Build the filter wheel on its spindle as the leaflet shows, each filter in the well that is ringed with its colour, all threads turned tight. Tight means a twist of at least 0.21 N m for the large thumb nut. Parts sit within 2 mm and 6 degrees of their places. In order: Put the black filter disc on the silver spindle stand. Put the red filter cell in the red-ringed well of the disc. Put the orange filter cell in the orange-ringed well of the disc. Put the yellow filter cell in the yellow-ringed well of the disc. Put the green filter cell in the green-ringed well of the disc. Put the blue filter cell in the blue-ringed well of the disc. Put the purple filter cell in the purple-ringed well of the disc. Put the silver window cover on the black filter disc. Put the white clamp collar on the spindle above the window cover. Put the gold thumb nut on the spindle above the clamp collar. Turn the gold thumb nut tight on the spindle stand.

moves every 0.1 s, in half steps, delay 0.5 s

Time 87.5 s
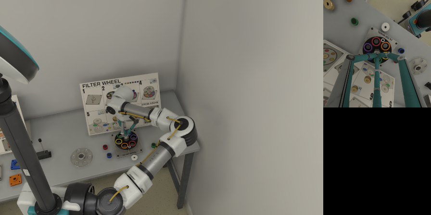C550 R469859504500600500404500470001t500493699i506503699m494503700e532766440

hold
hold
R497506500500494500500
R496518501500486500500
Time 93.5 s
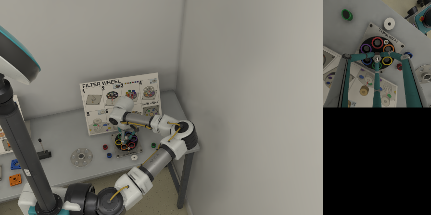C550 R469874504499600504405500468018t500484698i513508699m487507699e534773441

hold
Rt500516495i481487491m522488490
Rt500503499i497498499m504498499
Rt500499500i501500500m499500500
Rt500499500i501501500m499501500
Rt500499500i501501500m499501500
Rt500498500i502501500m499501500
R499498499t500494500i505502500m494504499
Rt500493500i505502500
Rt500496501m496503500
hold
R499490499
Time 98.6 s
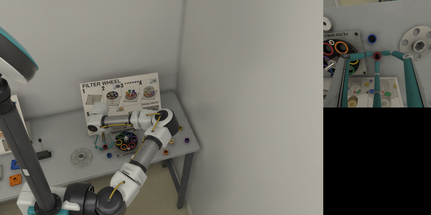C550 R441880497500600500405500530027t500481700i518510699m483510700e515773455

R499490499t500509497m511493496
R499472499
R507450496i489495496
R523430490
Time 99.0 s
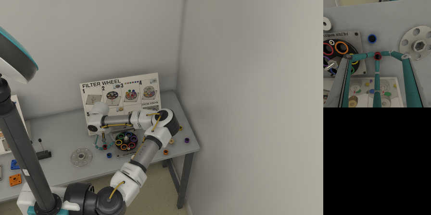C550 R441880497500600500405500530024t500484700i517510700m484510700e515773455

R549426482e547458460
R578434472500502500500
R605452466
R619472461
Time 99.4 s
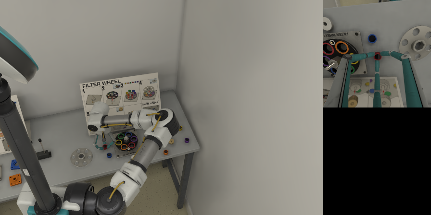C550 R441878497499600500405500530021t500485699i516509699m485509700e516771454

R626486466499502499500e592502413
R630494476e584510415
R609500501e559512438
R573506536e525510474
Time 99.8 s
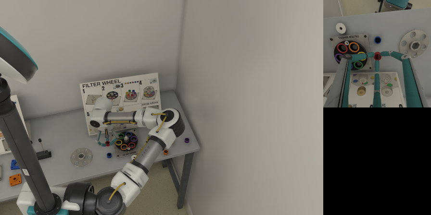C550 R449868495500600500405499530021t500485699i516509699m485509700e526766446

R536520551500502497500
R512532546
R500532527
R498520510
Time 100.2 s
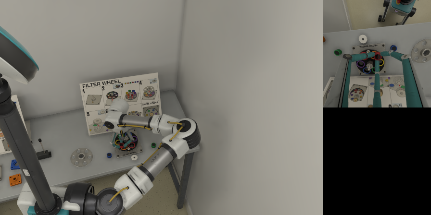C550 R470865490499600500405499531021t500485699i516509699m485509700e539766433

hold
hold
hold
hold
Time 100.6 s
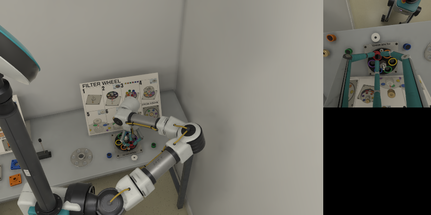C550 R477869497500600499405500532021t500485699i516509699m485509700e538768435

R499502499501500501500
R500506497
R500510497
R500512497t500507498m512494496
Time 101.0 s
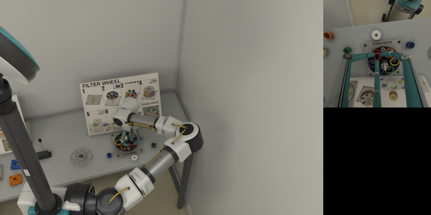C550 R477871497500600500405500532021t500485699i516509699m485509700e538769435

R499512499
R499512499
hold
hold
hold
